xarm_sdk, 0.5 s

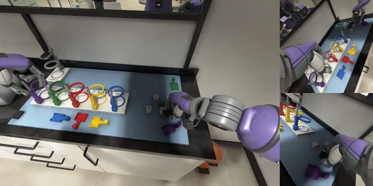R 396 -78 63, 7 21 -97, 91 38 15, 14, tips 15 26 125, 15 67 126, 7 44 67, -10 41 59. L 349 371 203, 0 0 -100, -84 55 0, 17, tips 15 -24 124, 15 -70 125, 7 -44 74, -10 -41 66. Base. Head 6 49. Camera 106 8 496, 65 7 -75, 10 -99 0
right.set_servo_cartesian([395.5, -78.1, 62.8, 171.1, -9.6, 114.1])
right.set_gripper_position(124)
right.move_thumb(14.8, 26.3, 124.7)
right.move_index(14.9, 67.1, 125.6)
right.move_middle(6.8, 43.5, 66.9)
right.move_ring(-9.9, 41.4, 59.3)
left.set_servo_cartesian([349.4, 370.5, 202.6, 179.9, 0.0, -123.4])
left.set_gripper_position(154)
left.move_thumb(15.1, -24.3, 124.1)
left.move_index(15.1, -69.7, 125.4)
left.move_middle(6.5, -43.7, 74.1)
left.move_ring(-10.0, -40.5, 65.8)
base.move(0.0, 0.0, 0.0)
head.move(5.9, 48.9)

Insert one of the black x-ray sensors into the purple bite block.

right.set_servo_cartesian([344.1, -86.2, 44.6, 169.9, -11.8, 119.3])
right.set_gripper_position(4)
right.move_thumb(15.2, 33.3, 123.3)
right.move_index(15.2, 60.8, 123.8)
right.move_middle(6.8, 43.5, 66.8)
right.move_ring(-9.8, 41.4, 59.2)
left.set_servo_cartesian([349.5, 370.7, 202.8, 179.9, 0.1, -123.3])
left.set_gripper_position(152)
left.move_thumb(15.3, -24.4, 124.1)
left.move_index(14.9, -69.4, 125.3)
left.move_middle(5.7, -43.5, 73.8)
left.move_ring(-10.0, -40.5, 65.9)
head.move(5.8, 48.7)
